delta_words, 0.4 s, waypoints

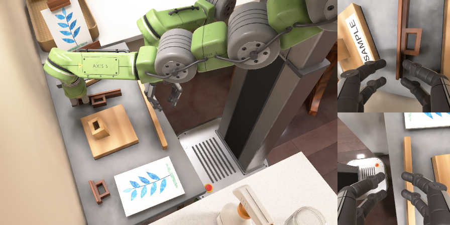R -12 733 540, 12 92 -36, -95 -1 -32, 28, tips 18 -22 146, 18 22 146, -18 22 146, -18 -22 146. L -307 761 602, -13 93 36, 25 38 -89, 28, tips 18 23 146, 18 -21 146, -18 -21 146, -18 21 146. Base. Camera 815, 0 83 56, 100 0 0

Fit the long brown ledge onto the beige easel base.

R right 0 open 1t500499500i500501500m500501500r500499500 L left 1 down 28 near 2 tipaway 0 open 2t500500500i500499500m500499500r500501500 B500500500
